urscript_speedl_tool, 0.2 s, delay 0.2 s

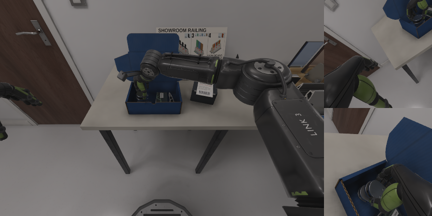R -96 378 470, 0 100 0, -51 0 86, 36, tips 16 22 124, 21 72 125, 3 73 125, -13 73 121, -27 70 109. L -386 259 223, 0 100 0, 0 0 -100, 96, tips 15 12 123, 21 -106 124, 4 -106 125, -13 -107 122, -28 -104 102. Base. Head 0 45. Camera 446, 0 71 71, 100 0 0

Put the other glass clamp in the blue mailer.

speedl(in_tool([0.000, -0.003, 0.015, 0.00, 0.00, 0.00]), a=5) # right
rq_move(198) # right
set_thumb([0.000, 0.000, 0.000]) # right
set_index([0.000, 0.000, 0.000]) # right
set_middle([0.000, 0.000, 0.000]) # right
set_ring([0.000, 0.000, 0.000]) # right
set_little([0.000, 0.000, 0.000]) # right
speedl(in_tool([0.000, 0.000, 0.000, 0.00, 0.00, 0.00]), a=5) # left
rq_move(0) # left
set_thumb([0.000, 0.000, 0.000]) # left
set_index([0.000, 0.000, 0.000]) # left
set_middle([0.000, 0.000, 0.000]) # left
set_ring([0.000, 0.000, 0.000]) # left
set_little([0.000, 0.000, 0.000]) # left
set_base([0.000, 0.000, 0.00])
set_head([0.00, 0.00])
